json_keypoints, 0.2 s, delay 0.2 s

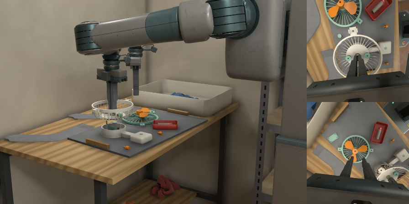R 678 -156 152, -1 0 -100, -57 82 1, 34. L 650 49 126, -1 1 -100, -100 5 1, 5. Base. Camera -400 1298 569, 54 -80 -25, -83 -56 0
{"right": {"points": [679.0, -156.5, 272.3, 693.8, -178.4, 152.1, 662.8, -134.0, 152.4]}, "left": {"points": [650.7, 47.8, 245.8, 637.5, 49.6, 125.9, 662.2, 48.3, 125.7]}, "base": [0.0, 0.0, 0.000]}

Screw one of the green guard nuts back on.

{"right": {"points": [678.9, -155.9, 272.2, 693.6, -177.9, 152.1, 662.7, -133.5, 152.3]}, "left": {"points": [650.3, 47.3, 230.5, 639.9, 48.6, 110.6, 659.9, 47.6, 110.5]}}
